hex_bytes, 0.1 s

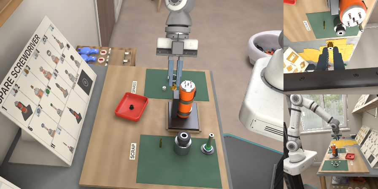R 97 522 591, -4 81 -58, 100 1 -7, 10. Camera 734, 1 70 72, 100 -1 0

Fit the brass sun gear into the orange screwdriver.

8638AF784800800800FFF
